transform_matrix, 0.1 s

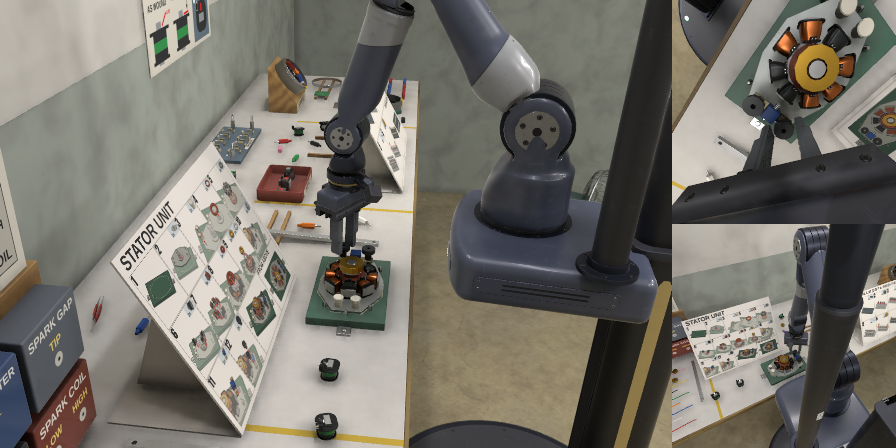R 376 -13 865, 1 0 -100, 44 90 0, 31. Base. Camera 148 1086 1483, 19 -87 -46, -97 -22 2
matrix: -0.896 0.443 0.006 0.376 0.443 0.896 0.003 -0.013 -0.004 0.005 -1.000 0.865; gripper: 0.031
base: 0.000 0.000 0.000

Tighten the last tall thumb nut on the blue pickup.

matrix: -0.999 -0.047 0.003 0.375 -0.047 0.999 0.005 -0.013 -0.003 0.004 -1.000 0.866
